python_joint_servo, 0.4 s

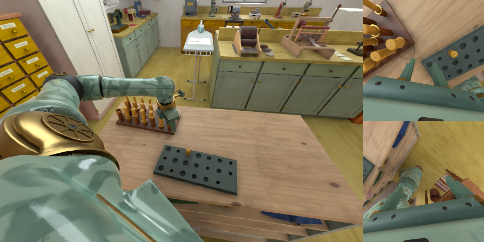R joints 142 74 -119 125 -111 121 -172, 329 -336 368, 0 1 -100, 0 -100 -1, 110. L joints 39 78 -50 110 101 -90 42, 386 426 132, 9 -2 -100, -24 -97 0, 42. Torso joints 432. Base. Camera 95 59 613, 50 51 -70, 71 -70 0
right.servo_j([2.477, 1.297, -2.069, 2.188, -1.929, 2.114, -3.004])
right.gripper.move(0.110)
left.servo_j([0.679, 1.363, -0.870, 1.917, 1.764, -1.575, 0.737])
left.gripper.move(0.042)
torso.move(0.432)
base.move(0.000, 0.000, 0.000)

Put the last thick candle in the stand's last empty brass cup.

left.servo_j([0.678, 1.172, -0.937, 2.048, 1.572, -1.631, 1.029])
